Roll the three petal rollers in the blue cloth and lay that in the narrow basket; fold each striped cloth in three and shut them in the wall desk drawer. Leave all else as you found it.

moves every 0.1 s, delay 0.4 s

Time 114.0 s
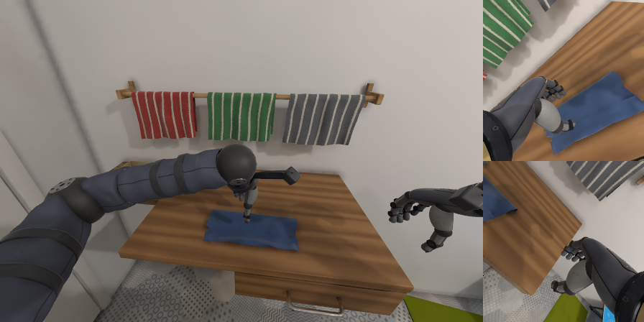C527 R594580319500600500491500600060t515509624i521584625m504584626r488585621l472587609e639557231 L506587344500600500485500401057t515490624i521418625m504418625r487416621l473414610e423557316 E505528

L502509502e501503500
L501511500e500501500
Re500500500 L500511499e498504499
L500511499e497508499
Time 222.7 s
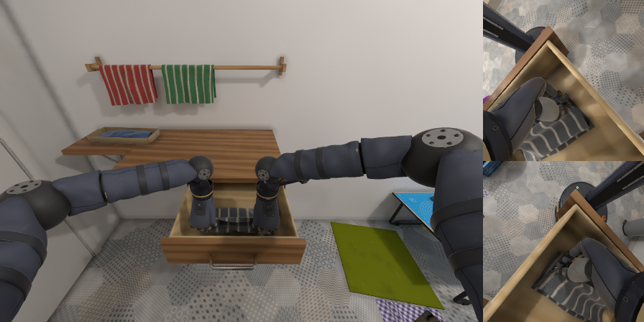C532 R522624349497587550506550414000t513540625i521550626m507551625r487549622l472550610e578537309 L469624350505587550510450586000t513459624i522453625m505451626r488451622l472449610e407560306 E500533

Rm500504500 Lt500503500i499497500r500494499
Ri500501500 Lr500496500
hold
hold
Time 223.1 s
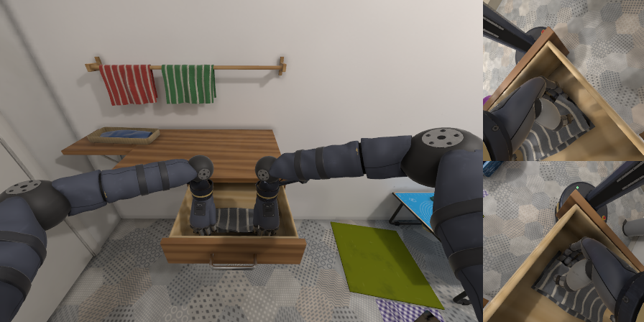C532 R522624349497587550506550414039t515519624i521574625m504572625r487575622l472576610e578537309 L469624350505587550510450586041t515482624i521425625m504426625r488429622l472425610e407560306 E500533

R500499499
L500499499
R501498499
R501498499 L500498499
R500498499 L500498499
R500499499 L499498499
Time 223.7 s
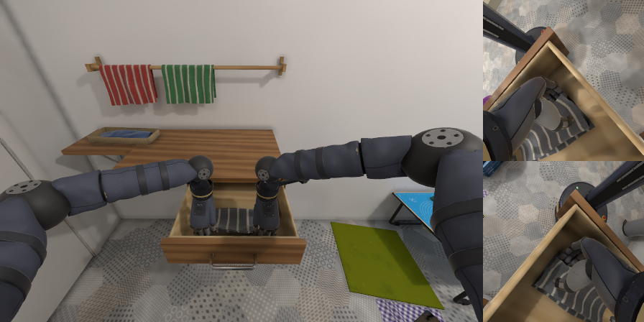C532 R522624349497587550506550414040t515519624i521575625m504574625r488575622l473577609e578536309 L469624350505587550510450586041t515481624i521425625m504425626r488425622l473424610e407560306 E500533

R500499499 L499498499
R500498499
R500498499 L500499499
R500499499 L500499498
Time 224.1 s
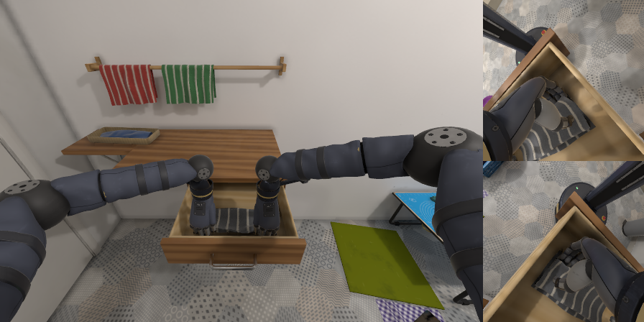C532 R522623348497587550506550414041t515519624i521575625m504574625r488575622l473577609e579536309 L469623350505587550510450586041t515481624i521425625m504425626r488425622l473424610e407560306 E500533

R500499499
R501499499 L500499499
hold
hold
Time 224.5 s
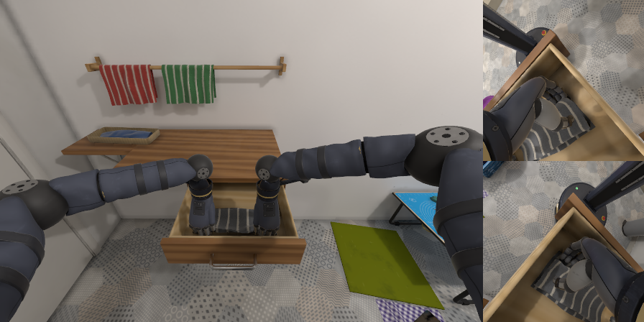C532 R522623348497587550506550414041t515519624i521575625m504574625r488575622l473577609e579536309 L468623349505587550510450586041t515481624i521425625m504425626r488425622l473424610e407560306 E500533

hold
R500497499498500500500 L500497499498500500500
R500493499496500500500e496498501 L501493498495499500500
R500486499496499500500e497493499 L501486497
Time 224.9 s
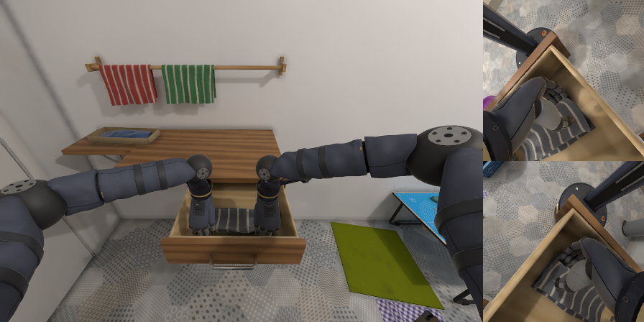C532 R522623348497587550506550414041t515519624i521575625m504574625r488575622l473577609e579535309 L468623349505587550510450586041t515481624i521425625m504425626r488425622l473424610e406560306 E500533

R500480499 L500481497498499500500
R499477499501499500500 L499477498501499500500
R500476500504500500500 L500476500504499500500
R501477502506500500500 L500476501506500500500
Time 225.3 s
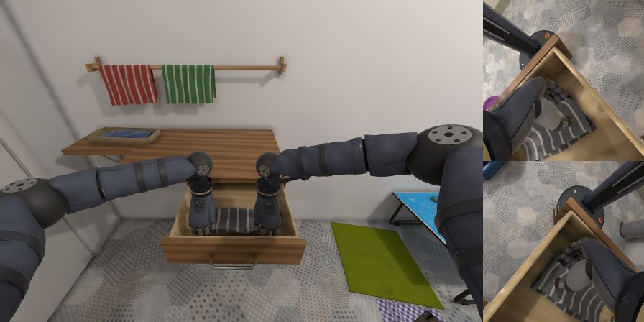C532 R522620347496589546506546412041t515519624i521575625m504574625r488575622l473577609e579534308 L469620348505589546509454588041t515481624i521425625m504425626r488425622l473424610e407558306 E500533

R500477504507500500500e504483492 L500477503507500500500e495485497
R499477505508500500500e503483492 L500477504508500499500
R500477505509500501500e504483491 L499477505509500499500
R500478506509500501500 L499478506509500499500
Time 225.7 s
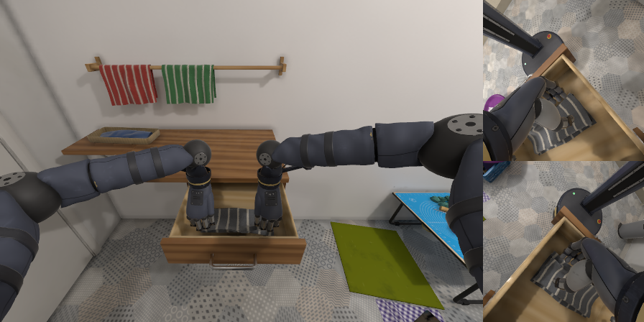C532 R522610347496586550507550414041t515519624i521575625m504574625r488575622l473577609e581529306 L468609348505586550508450586041t515481624i521425625m504425626r488425622l473424610e406554305 E500533

R500478506509500501500 L500478507509500499500
R500480506509500501500 L500479506509500499500
R500482505507500500500 L500482505508500499500
R500486504506500500500 L500486504506500500500
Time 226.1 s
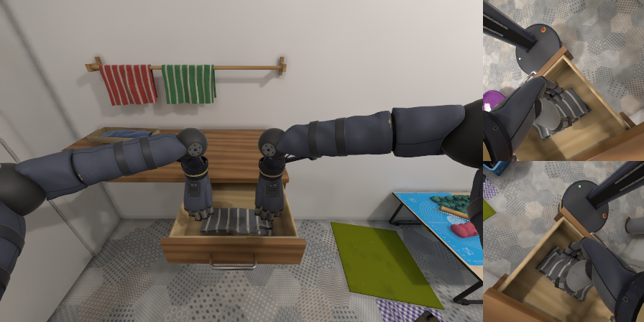C532 R522600350495579561506561421041t515519624i521575625m504574625r488575622l473577609e582522302 L468600351506579561508439579041t515481624i521425625m504425626r488425622l473424610e403548303 E500533

R500490503504500500500 L500490503504500500500
R500495502502500500500
hold
R500500500 L500500500
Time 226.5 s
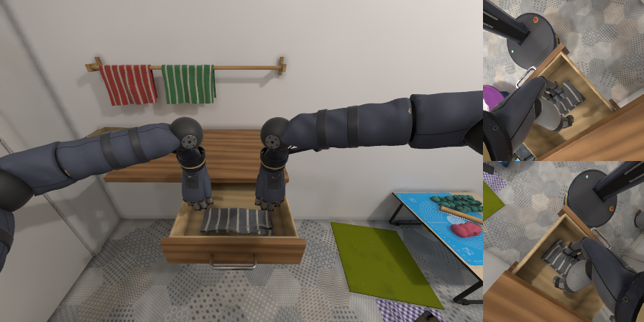C532 R522592353495572569506569428041t515519624i521575625m504574625r488575622l473577609e584518300 L468591353507572569507430571041t515481624i521425625m504425626r488425622l473424610e402545302 E500533

hold
R500499500501500500500t500503500i500498500m500498500r500498500l500498500 L500498501501500500500t500498500i500502500m500502500r500502500l500501500
R499493504504500501500t500505500i500497500m500499500e499493496 L500493505504500500500t500495500
R499485508507501501500t500502500i500498500m500499500 L499486510507501499500t500498500i500502500m500502500
R498477513511502500500t500505500i500497500m500498500 L498478515511502498500t500495500i500502500m500502500
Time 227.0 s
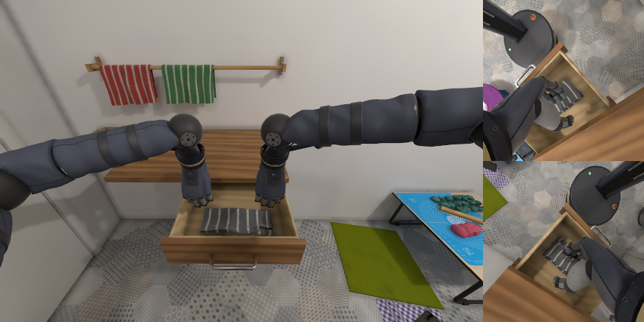C532 R522590353495571571506571430041t515519624i521575625m504574625r488575622l473577609e584517299 L468590354507571570507429570041t515481624i521425625m504425626r488425622l473424610e402545302 E500533

R496473517515502501500t500499500i501500500m500499500 L498473520514502498500t500501500i500501500m500501500
R495475521517502501500i500501500 L497475525516502498500e495491495
R496480524516502500500 L496479529516502498500
R495484527516503500500 L495484532516503498500
